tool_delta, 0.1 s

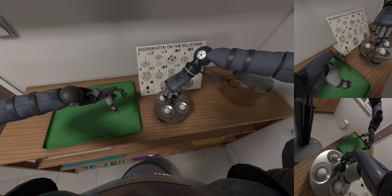R 132 477 338, 0 100 0, -90 0 -43, 36, tips 16 21 124, 24 72 125, 6 73 125, -10 41 66, -21 40 59. L -127 489 312, 49 86 -12, -25 0 -97, 76, tips 15 -1 124, 24 -92 125, 6 -92 125, -10 -40 66, -21 -39 60. Base. Head -3 55. Camera 641, 0 82 57, 100 0 0

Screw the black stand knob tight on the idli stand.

R500500501500500447500t500500500i500499500m500500500r500500500l500500500 L500500500500500500501t500500500m500500500r500500500l500500500 B500500500
